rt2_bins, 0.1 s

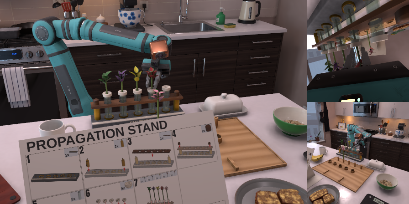R 390 238 146, 84 -33 -42, 36 93 0, 20. Camera 1488 79 582, -90 14 -42, 15 99 -1

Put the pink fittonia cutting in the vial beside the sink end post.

0 125 129 128 128 128 128 209
